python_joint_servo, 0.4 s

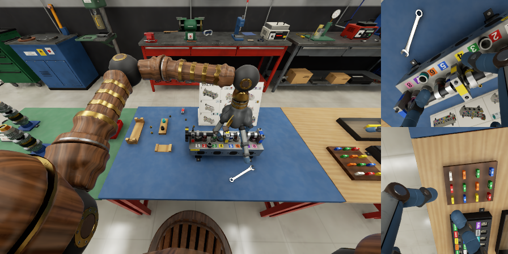R joints 93 106 -95 83 107 -87 31, 500 -795 257, 0 0 -100, 74 -67 0, 39, tips 0 -29 179, 145 0 158, 0 29 178, -140 0 163. L joints 16 97 -87 111 100 -86 25, 515 -116 208, -5 -7 -100, -35 94 -5, 80, tips 0 50 179, 146 0 157, 0 -50 179, -143 0 160. Torso joints 270. Base. Head 10 48. Camera 113 10 693, 65 12 -75, 18 -98 0
right.servo_j([1.624, 1.858, -1.659, 1.448, 1.865, -1.519, 0.537])
right.gripper.move(0.039)
right.move_thumb(0.000, -0.029, 0.179)
right.move_index(0.145, 0.000, 0.158)
right.move_middle(0.000, 0.029, 0.178)
right.move_ring(-0.140, 0.000, 0.163)
left.servo_j([0.277, 1.694, -1.522, 1.931, 1.740, -1.496, 0.440])
left.gripper.move(0.080)
left.move_thumb(0.000, 0.050, 0.179)
left.move_index(0.146, 0.000, 0.157)
left.move_middle(0.000, -0.050, 0.179)
left.move_ring(-0.143, 0.000, 0.160)
torso.move(0.270)
base.move(0.000, 0.000, 0.000)
head.move(0.176, 0.841)

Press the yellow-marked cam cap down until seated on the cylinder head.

right.servo_j([1.625, 1.861, -1.657, 1.447, 1.867, -1.521, 0.536])
right.move_ring(-0.146, 0.000, 0.157)
left.servo_j([0.270, 1.744, -1.531, 1.893, 1.769, -1.499, 0.851])
left.move_thumb(0.000, 0.049, 0.179)
left.move_middle(0.000, -0.050, 0.178)
left.move_ring(-0.147, 0.000, 0.156)
torso.move(0.269)
